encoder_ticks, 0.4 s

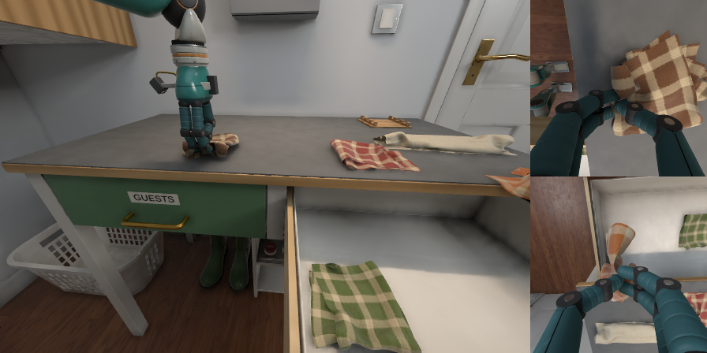R joints 105 111 -82 112 -75 83 115, 410 -444 313, 0 0 -100, 1 100 0, 0, tips 0 -3 141, 12 7 145, -12 7 144. L joints 105 57 -83 87 -87 79 50, 568 171 209, 1 0 -100, 100 -5 1, 0, tips 0 3 141, 12 -7 145, -12 -7 145. Torso joints 406. Base. Head 5 28. Camera 190 8 340, 88 8 -47, 9 -100 0
3238,3307,1115,3326,1191,2989,3362,0,0,-3,141,12,7,145,-12,7,144,3247,2692,1100,3034,1062,2942,2619,0,0,3,141,12,-7,145,-12,-7,145,406,0,0,2048,2105,2366

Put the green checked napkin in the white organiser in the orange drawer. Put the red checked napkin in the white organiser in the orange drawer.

3238,3307,1115,3326,1191,2990,3362,0,0,12,133,12,-7,137,-12,-7,137,3242,2692,1099,3039,1057,2937,2623,0,0,-10,133,12,7,137,-12,7,137,406,0,0,2048,2104,2366
